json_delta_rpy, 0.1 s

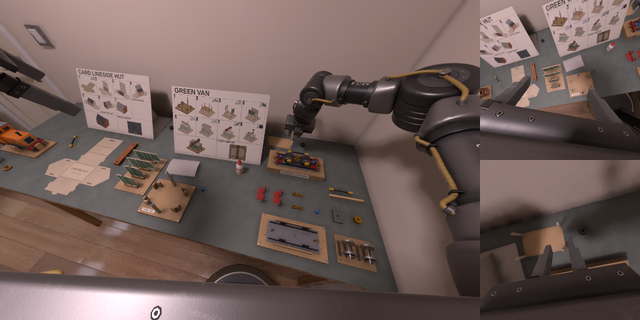R 712 -224 93, 42 -9 -90, -22 -98 0, 30. L 405 369 441, 51 -5 -86, -55 -79 -28, 110. Base. Camera 127 3 586, 64 3 -76, 4 -100 0

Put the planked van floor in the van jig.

{"right": {"position": {"x": -0.9, "y": 0.0, "z": -11.0}, "rotation": {"roll": 0.0, "pitch": 0.0, "yaw": -0.5}}}
